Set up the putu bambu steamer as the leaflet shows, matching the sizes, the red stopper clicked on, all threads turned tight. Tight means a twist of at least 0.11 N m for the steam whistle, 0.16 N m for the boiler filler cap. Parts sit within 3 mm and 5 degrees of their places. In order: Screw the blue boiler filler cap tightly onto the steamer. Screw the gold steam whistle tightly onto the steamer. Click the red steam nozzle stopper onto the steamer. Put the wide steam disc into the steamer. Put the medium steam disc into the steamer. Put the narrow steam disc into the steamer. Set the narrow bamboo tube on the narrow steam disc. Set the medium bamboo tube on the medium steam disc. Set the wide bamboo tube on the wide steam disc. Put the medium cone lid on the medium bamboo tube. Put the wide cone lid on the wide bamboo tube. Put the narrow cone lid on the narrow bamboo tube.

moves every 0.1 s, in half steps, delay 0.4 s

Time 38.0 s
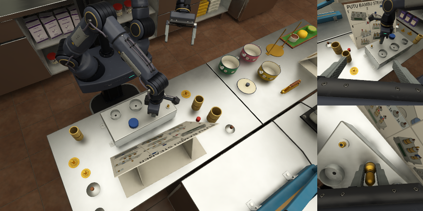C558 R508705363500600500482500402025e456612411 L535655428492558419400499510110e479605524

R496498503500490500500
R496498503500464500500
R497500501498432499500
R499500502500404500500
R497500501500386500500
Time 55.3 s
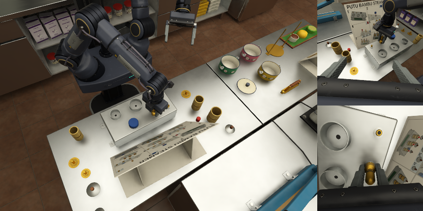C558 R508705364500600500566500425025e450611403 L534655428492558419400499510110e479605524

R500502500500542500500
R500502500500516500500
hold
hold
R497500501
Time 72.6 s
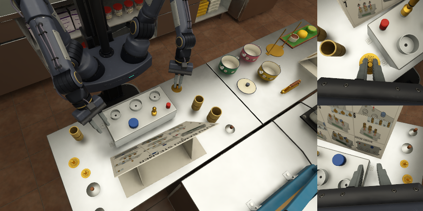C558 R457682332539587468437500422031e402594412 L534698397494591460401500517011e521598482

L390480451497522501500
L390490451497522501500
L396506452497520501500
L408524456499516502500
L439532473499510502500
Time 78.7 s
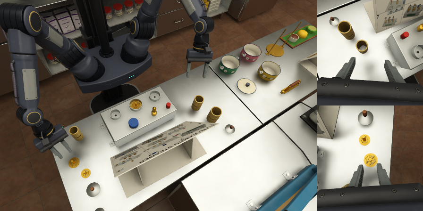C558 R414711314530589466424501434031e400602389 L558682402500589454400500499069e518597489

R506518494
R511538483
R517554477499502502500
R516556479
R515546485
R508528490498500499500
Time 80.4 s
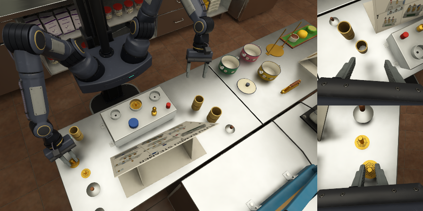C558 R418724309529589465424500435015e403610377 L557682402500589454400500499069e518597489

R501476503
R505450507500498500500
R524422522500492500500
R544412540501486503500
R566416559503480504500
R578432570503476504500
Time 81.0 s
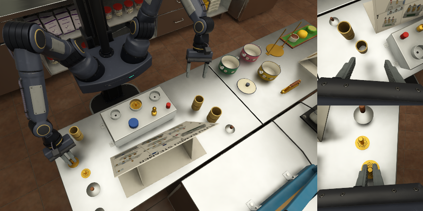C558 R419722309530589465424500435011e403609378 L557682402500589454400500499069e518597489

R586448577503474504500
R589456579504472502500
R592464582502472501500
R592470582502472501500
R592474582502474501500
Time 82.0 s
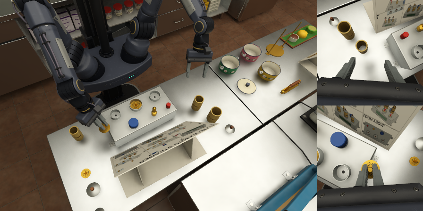C558 R457695342537591481455499411011e405595408 L557682402500589454400500499069e518597488

R594486586499472497500
R592490585500472496500
R592494582500474496500
R590500581500476496500
R585512579498478495500
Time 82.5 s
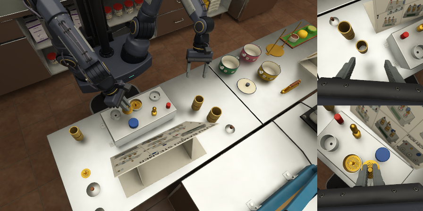C558 R481690364541591491478500402011e409593414 L558682402500589454400500499069e518597488

R574524568498484495500
R550530546
R524530522501496498500
R506518506
hold
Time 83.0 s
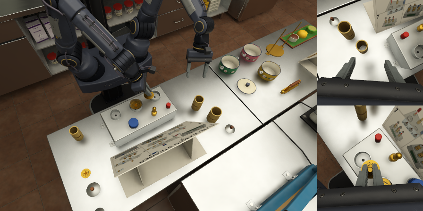C558 R504691384545590499499500400011e421594418 L558682402500589454400500499069e518597489

hold
R497498501
hold
hold
R496500500
hold
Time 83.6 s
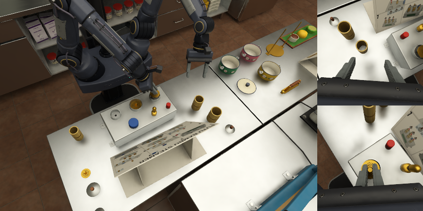C558 R510696389545589501502500400011e428596417 L558682402500589454400500499069e518597489

R496498500
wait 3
R500508500
R500518500500502500500
R498524499
R497522501
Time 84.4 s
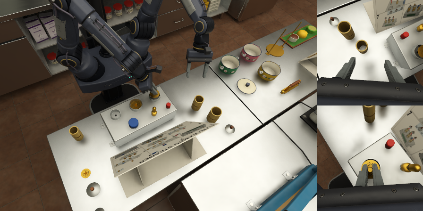C558 R509697389545589501502500400011e428596417 L558682402500589454400500499069e518597489

R497520501
R497518501
hold
R497502501
hold
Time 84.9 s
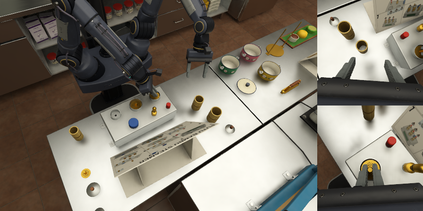C558 R510701388545589500501500400011e431597416 L558682402500589454400500499069e518597489

hold
R497500501500500500510
R497500501500500500509
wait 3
R499498502
R495484502
R488462500
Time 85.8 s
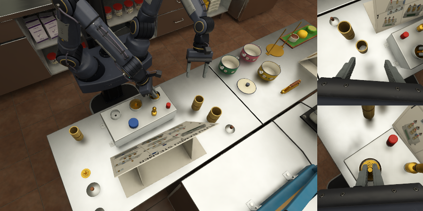C558 R510704388545589500501500400016e432598414 L558682402500589454400500499069e518597489

R470448484500504500511
R442444457500508500500
R418458430500514500500
R408476415499520502500
R407496412501522503500
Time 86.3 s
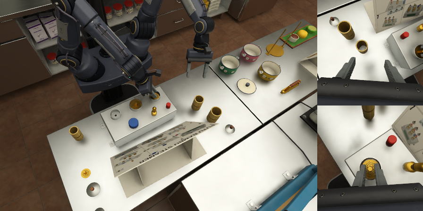C558 R509700388545589501501500400020e430597416 L558682402500589454400500499069e518597489

R409504409501524503500
R407510408499524502500
R409514409497524501500
R410516410498524499500
R410518407500524500500
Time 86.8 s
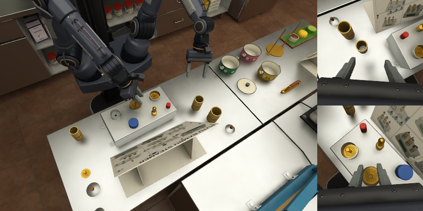C558 R490692371545589495488500401031e414594414 L558682402500589454400500499069e518597488

R410518407498524499500
R411520408498524499500
R413520409498524499500
R414522407498524499500
R414524407497524496500
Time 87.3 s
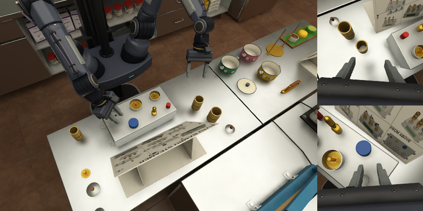C558 R467696348542589485468500405031e407595407 L557682402500589454400500499069e518597489

R415524410497524496500
R417528411497522496500
R425532413497518496500
R441534429498512499500
R464528453498506499500
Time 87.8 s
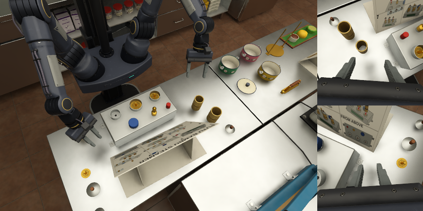C558 R445702323540589476448500414031e407599395 L557682402500589454400500499069e518597489

R484518475
R495508493
R500502500
hold
hold
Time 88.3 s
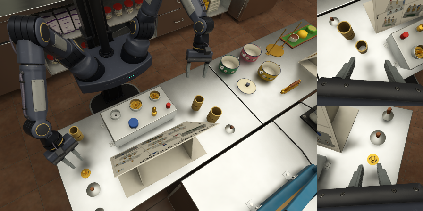C558 R429710304538588470437500422031e407607381 L557682402500589454400500499069e518597489

hold
hold
R501496503
hold
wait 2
R507518495
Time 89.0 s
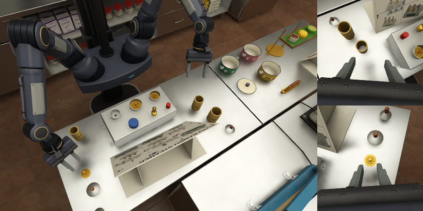C558 R428711302538587469437500422031e407608379 L557682402500589454400500499069e518597489

R516538488
R523554483
R524554481
R517542486
R512528491500502500500
R506512497
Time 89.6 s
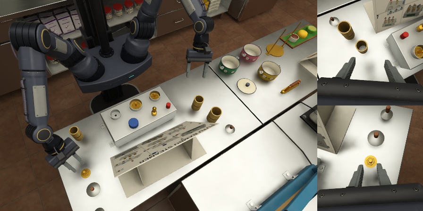C558 R430715301538587469437500422031e408610377 L557682402500589454400500499069e518597489

R503504499500500500500
R499498502
R499498502500500500469
hold
hold
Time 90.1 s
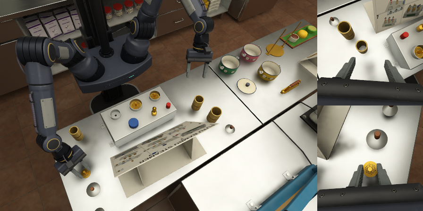C558 R434724297538587469437500423031e411616370 L557682402500589454400500499069e518597489

hold
hold
hold
hold
hold
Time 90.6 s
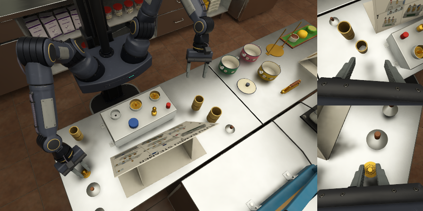C558 R434724297538587469437500423018e411617370 L557682402500589454400500499069e518597489

R496478507
R494456515500496500500
R503430540501488503500
R516422566503478504500
R532426586503470504500
R540440597501466503500
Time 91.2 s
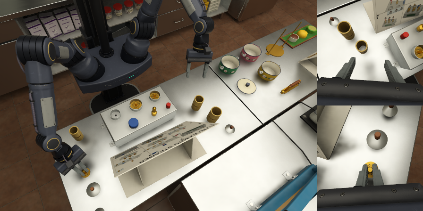C558 R434722298538587469437500423011e411616371 L557682402500589454400500499069e518597489

R548450604501464503500
R551456603502464501500
R556460606502464501500
R557464609503464499500
R555470608501464498500
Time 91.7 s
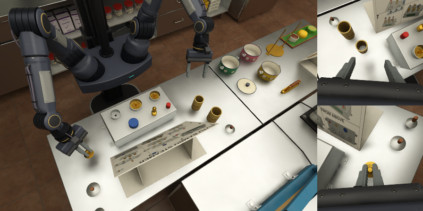C558 R440705317541589479456499410011e407603387 L557682402500589454400500499069e518597489

R554474605500464496500
R554480605500468496500
R547488592500474496500
R532502566501484498500
R518512537
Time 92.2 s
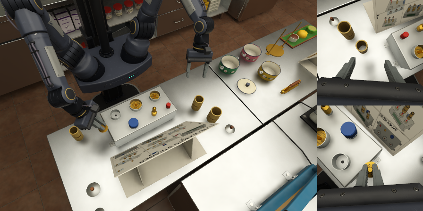C558 R454696344546589493486500401011e400597401 L557682402500589454400500499069e518597489

R507512516500498500500
hold
hold
hold
hold
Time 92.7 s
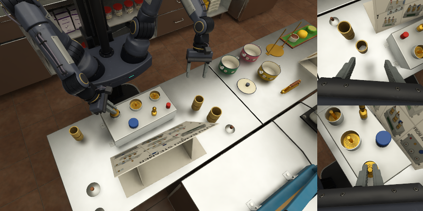C558 R464696361548588501501500400011e395595407 L558682402500589454400500499069e518597488

hold
R497498501
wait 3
R499508502
R499520502501500498500
R499524502
R497522501
R499520502
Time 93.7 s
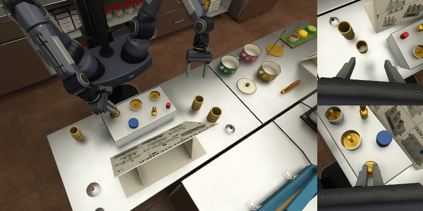C558 R463696361548588501502500400011e396595406 L557682402500589454400500499069e518597489

R499520502
hold
hold
R497500501
hold
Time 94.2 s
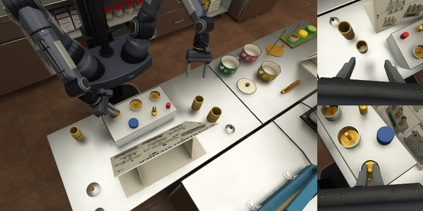C558 R463702361549587501502500400011e399596403 L557682402500589454400500499069e518597489

hold
R499500502500500500510
hold
hold
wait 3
R497494501
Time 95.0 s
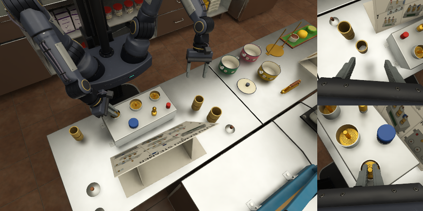C558 R464703361549587501502500400011e400596402 L557682402500589454400500499069e518597488

R490474501
R479448500500504500540
R448434490501514503540
R416434479502526505540
R387456470501534507540
R373484465501538507535
